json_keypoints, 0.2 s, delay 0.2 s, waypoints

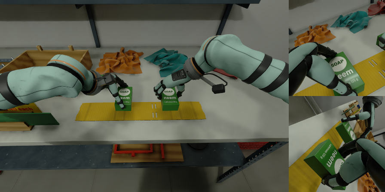R 585 -83 79, 18 4 -98, -2 100 3, 47, tips 13 8 104, 18 67 105, 4 67 105. L 581 69 88, 0 -49 -87, -100 -2 1, 81, tips 13 11 103, 18 -88 105, 3 -86 106. Base. Head 0 26. Camera 259 0 403, 71 0 -70, 0 -100 0
{"right": {"points": [563.0, -87.5, 196.8, 585.7, -116.6, 77.8, 584.2, -49.9, 79.9], "thumb": [12.7, 7.7, 104.5], "index": [17.7, 66.8, 105.2], "middle": [3.8, 67.2, 105.4]}, "left": {"points": [580.7, 128.5, 192.7, 530.4, 68.2, 88.9, 631.0, 70.3, 87.7], "thumb": [12.6, 10.9, 103.1], "index": [17.6, -88.1, 104.6], "middle": [3.4, -86.5, 105.5]}, "base": [0.0, 0.0, 0.000], "head": [-0.002, 0.447]}

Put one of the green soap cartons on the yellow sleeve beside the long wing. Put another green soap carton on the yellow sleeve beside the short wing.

{"right": {"points": [567.1, -78.2, 184.0, 590.3, -100.0, 65.4, 589.2, -47.7, 67.1], "thumb": [13.7, 26.8, 102.5], "index": [17.9, 55.9, 104.2], "middle": [3.2, 59.3, 104.2]}, "left": {"points": [582.6, 107.6, 179.1, 537.9, 46.8, 75.4, 628.5, 49.0, 74.7], "thumb": [12.9, -10.2, 107.3], "index": [16.6, -78.2, 107.5], "middle": [4.2, -76.8, 105.9]}, "base": [-0.5, -0.7, 0.000], "head": [-0.016, 0.456]}
